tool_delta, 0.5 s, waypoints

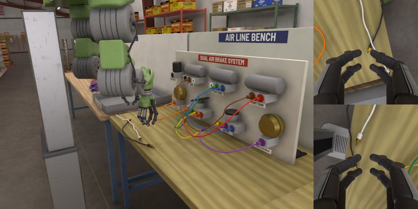R -65 451 1199, 0 100 -1, 71 1 71, 18, tips 19 -17 147, 18 17 147, -18 17 147, -18 -17 147. L -189 425 1510, 1 100 -3, -100 1 -7, 18, tips 18 17 146, 18 -17 146, -18 -17 146, -18 17 146. Base. Camera 1360, -1 28 96, 100 4 0

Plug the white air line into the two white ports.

R571487538500501552499t500499500i500500500m500501500r500500500 L385607560500496441501t500500500i500499500m500500500r500500500 B500500500
